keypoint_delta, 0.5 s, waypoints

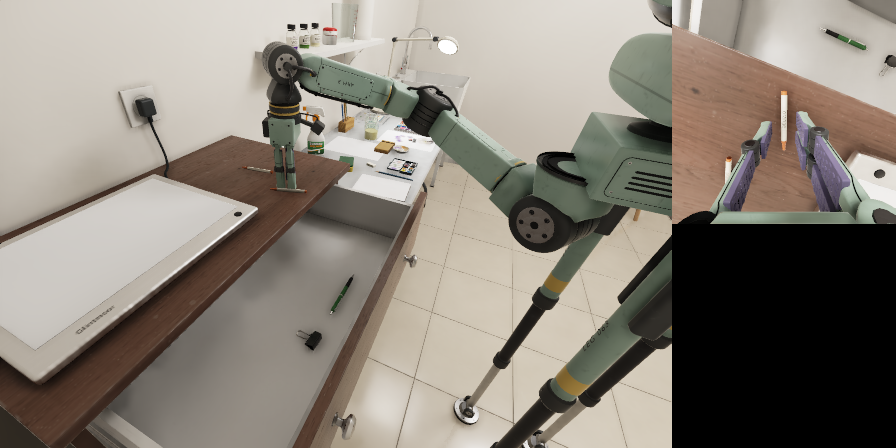R -100 344 661, 0 100 0, -8 0 -100, 30. Camera 566, 3 59 81, 100 -4 0

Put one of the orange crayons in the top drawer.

R500525500499501499500501499
